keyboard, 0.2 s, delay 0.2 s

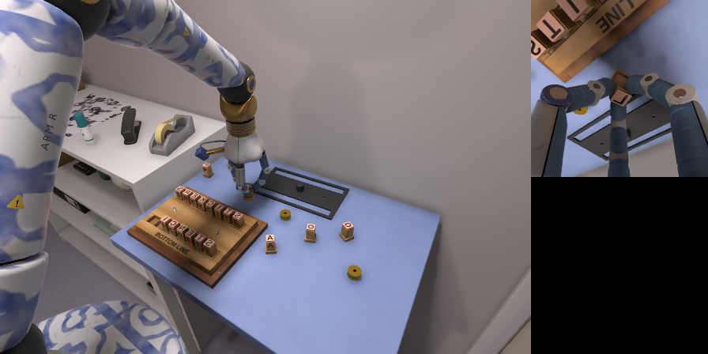R -67 443 561, 0 100 0, 20 0 98, 15, tips 0 -14 145, 15 7 146, -14 7 146. Base. Camera 510, -3 60 80, 100 6 0

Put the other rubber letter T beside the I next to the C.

> a39 r6 s13 e21 x15
